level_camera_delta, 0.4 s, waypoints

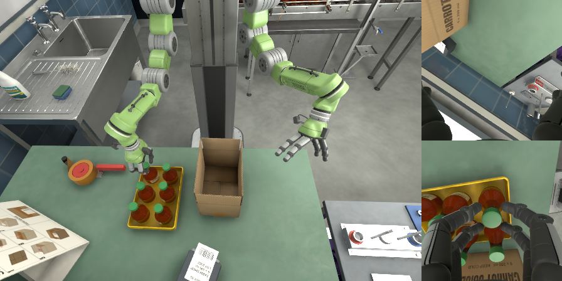R -310 767 427, 0 100 0, 18 0 98, 28, tips 18 -22 147, 18 22 146, -18 22 147, -18 -22 147. L 286 668 377, -27 79 -56, 85 46 24, 126, tips 19 100 127, 18 -102 129, -18 -100 130, -18 102 129. Base. Camera 897, -4 82 58, 100 5 0

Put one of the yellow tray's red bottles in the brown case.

R500500500500500500484t500509500i500491500m500491500r500509500 L500500501t500501499i500500500m500498499 B501499500
